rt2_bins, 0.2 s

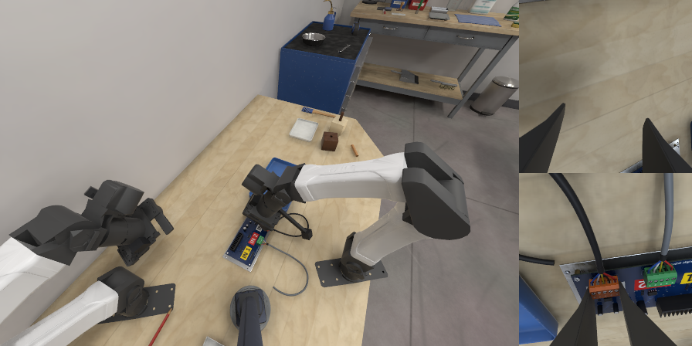R 216 -77 833, 19 33 -92, -86 51 0, 24. L 234 253 932, 41 -15 -90, 46 -82 35, 75. Camera -83 -11 1442, 65 -9 -76, -14 -99 0

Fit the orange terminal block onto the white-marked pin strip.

0 128 128 124 128 128 128 206 128 128 128 128 128 128 0
